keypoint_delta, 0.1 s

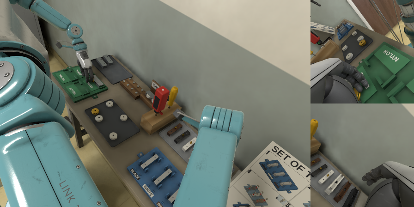R 230 443 288, 0 100 0, 74 0 67, 96, tips 15 -12 123, 21 106 124, 4 106 125. L -251 672 794, 0 100 0, -67 0 75, 39, tips 15 -20 125, 24 -74 126, 6 -74 125. Base. Camera 706, 12 71 70, 99 -17 0

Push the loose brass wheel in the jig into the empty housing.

L499498499498499504504499498t500501500i500499500m500498500 B500500500
